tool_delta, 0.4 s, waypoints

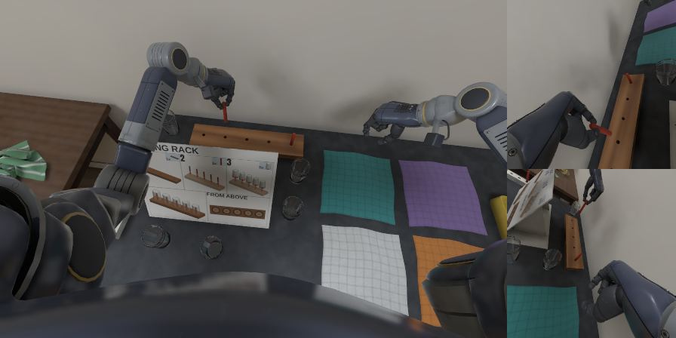R 345 549 365, 1 100 0, -76 0 65, 14, tips 15 26 124, 15 68 126, 6 44 74, -10 40 66, -21 39 59. L -90 553 491, -1 100 -1, -77 -1 -64, 1, tips 15 -34 124, 16 -56 126, 6 -45 65, -10 -42 58, -22 -41 52. Base. Head 6 64. Camera 801, 0 90 43, 100 0 0

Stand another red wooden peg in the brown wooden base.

R500500500t500500500i500500500m500500500r500500500l499500500 L584402510500500500499t501492498i501508497m500500500r500501501l500500500 B500500500 E500500
